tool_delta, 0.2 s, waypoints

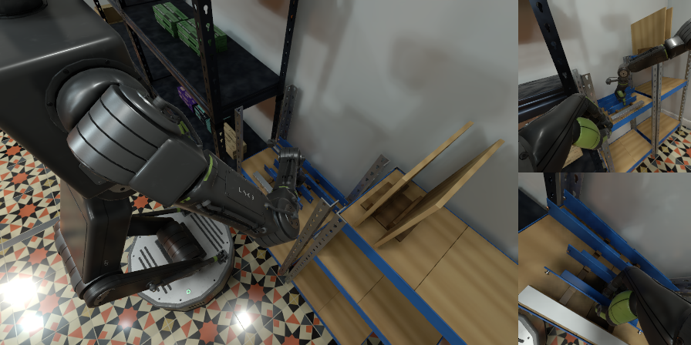R 144 793 482, -28 94 -21, 75 35 57, 0, tips 15 33 125, 17 51 125, 7 43 69, -10 40 62, -21 39 56. L -220 604 510, 47 81 -34, -86 34 -37, 0, tips 14 -42 123, 22 -51 125, 4 -49 125, -12 -51 122, -28 -53 110. Base. Camera 828, 4 83 56, 100 -5 0

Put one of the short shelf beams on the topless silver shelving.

R499500499503500500501t501509498i500495498m500500498r500500497l500500499 L500500500t501498500i500502500m500500500r500499500 B500500500
